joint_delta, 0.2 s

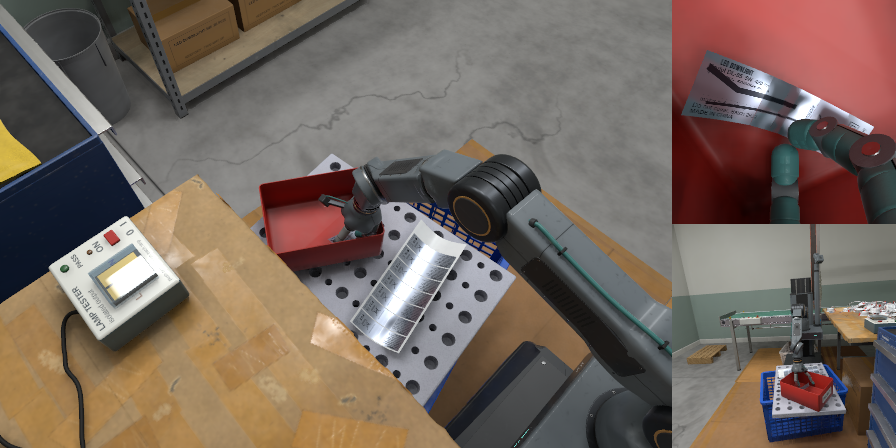R joints 3 74 65 -5 37 70, 725 -22 425, 17 4 -98, 6 -100 -3, 59, tips 0 -91 143, 10 6 147, -9 6 146. Torso joints 240. Camera 313 415 1470, 38 -34 -86, -68 -73 0

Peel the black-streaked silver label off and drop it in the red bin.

R497497468486540496509t500486491i500499500m499500500
